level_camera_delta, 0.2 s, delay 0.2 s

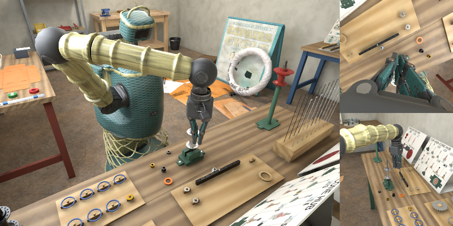R 99 453 587, 2 100 -1, -98 2 22, 5. Base. Camera 622, 0 52 85, 100 0 0

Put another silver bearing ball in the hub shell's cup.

R498496502500498501497 B500500500
